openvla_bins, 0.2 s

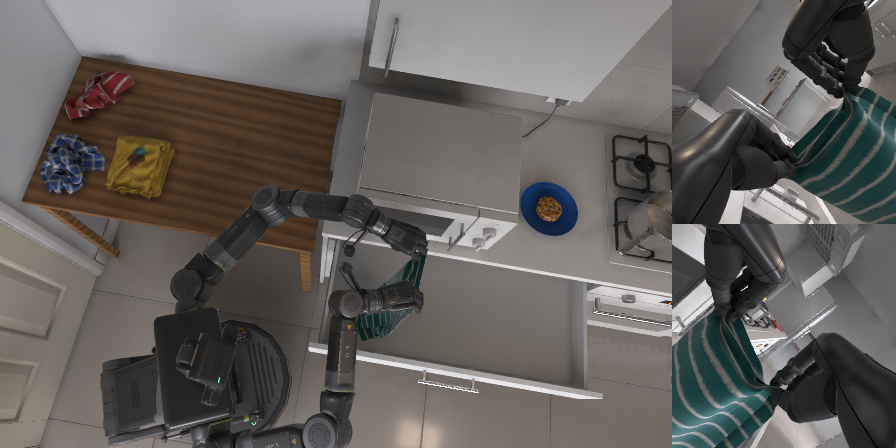R 208 200 1309, 53 35 78, 81 -47 -34, 0, tips 16 41 124, 23 53 127, 3 46 124, -13 47 122, -28 49 109. L 224 85 1351, 53 36 77, -70 -32 63, 0, tips 15 -44 125, 22 -54 127, 3 -50 126, -13 -47 122, -27 -49 109. Base. Camera 2441, 5 -34 -94

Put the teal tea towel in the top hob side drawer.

127 127 127 128 128 127 0 128 128 128 128 128 128 128 128 128 128 128 128 128 128 128 127 130 127 127 128 129 0 128 128 128 128 128 128 128 128 128 128 128 128 128 128 128 128 128 128
